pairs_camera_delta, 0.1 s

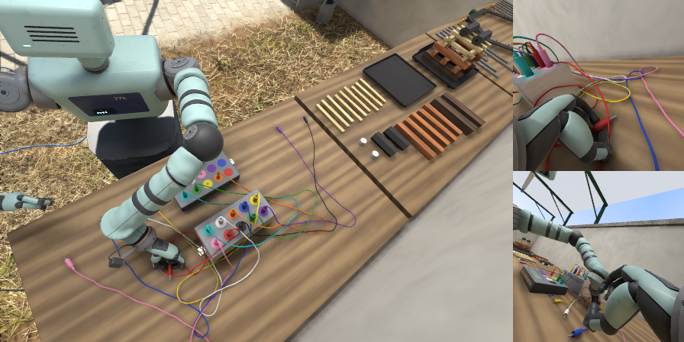R -527 81 619, 65 15 75, 76 2 -66, 11, tips 14 23 90, 14 56 92, 5 36 62. L -250 282 685, -9 84 54, -99 -1 -15, 10, tips 14 -23 90, 14 -55 92, 5 -36 62. Base. Camera 1584, 14 -46 -88

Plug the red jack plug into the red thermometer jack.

R: position x=+0 y=+0 z=+0 grip=-1 thumb thumb_x=+0 thumb_y=+0 thumb_z=+0 index index_x=+0 index_y=+0 index_z=+0 middle middle_x=+0 middle_y=+0 middle_z=+0 | L: position x=+0 y=+1 z=+2 grip=-6 thumb thumb_x=+1 thumb_y=-4 thumb_z=+0 index index_x=+1 index_y=+5 index_z=+0 middle middle_x=+1 middle_y=+0 middle_z=+0 | base forward=+0 left=+0 turn_left=+0.0
